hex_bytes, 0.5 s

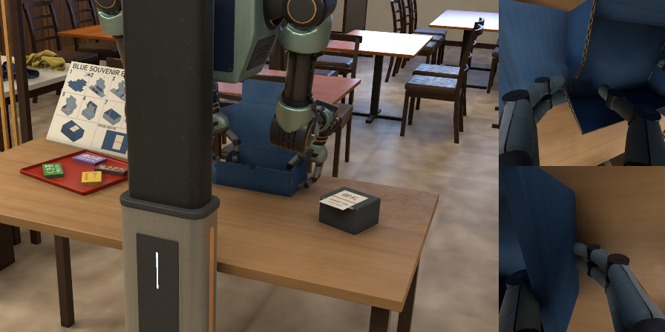R 183 698 1831, -18 97 15, 91 22 -34, 3, tips 0 -25 143, 12 -4 144, -12 -4 143. L -54 652 1911, 31 93 -18, 87 -36 -35, 45, tips 0 32 145, 12 -31 146, -12 -31 146. Base. Camera 715, 1 33 94, 100 -3 0

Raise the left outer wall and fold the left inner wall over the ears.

800800800800800800FFF8008008008008008008008008007D8A088965AE7EC808A57800800800800800800800800800800800800
